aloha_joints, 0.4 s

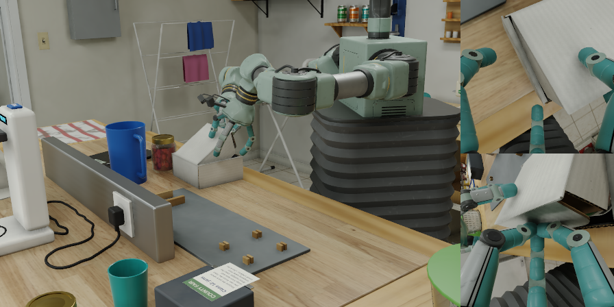R joints 60 40 -58 116 -113 65 -18, 485 -14 127, 18 80 -57, -33 -50 -80, 0, tips 0 -8 146, 6 3 146, -7 4 147. L joints 90 38 -87 124 -140 96 7, 491 96 115, 39 -19 -90, 53 -75 39, 103, tips 0 60 147, 52 -30 146, -50 -29 147. Torso joints 397. Base. Camera 555 1543 508, -5 -96 -28, -100 6 -3
[1.571, 0.663, -1.510, 2.168, -2.440, 1.671, 0.114, 0.72, 0.000, 0.060, 0.147, 0.052, -0.030, 0.146, -0.050, -0.029, 0.147, 1.048, 0.698, -1.006, 2.016, -1.979, 1.141, -0.316, 0.00, 0.000, -0.008, 0.146, 0.006, 0.003, 0.146, -0.007, 0.004, 0.147, 0.397, 0.000, 0.000, 0.000]

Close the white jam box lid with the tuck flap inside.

[1.593, 0.617, -1.514, 2.053, -2.263, 1.712, -0.023, 0.73, 0.000, 0.060, 0.146, 0.052, -0.030, 0.146, -0.052, -0.030, 0.147, 0.989, 0.712, -1.018, 2.025, -2.000, 1.098, -0.332, 0.00, 0.000, 0.004, 0.140, -0.008, -0.004, 0.137, 0.008, -0.005, 0.137, 0.397, 0.000, 0.000, 0.000]
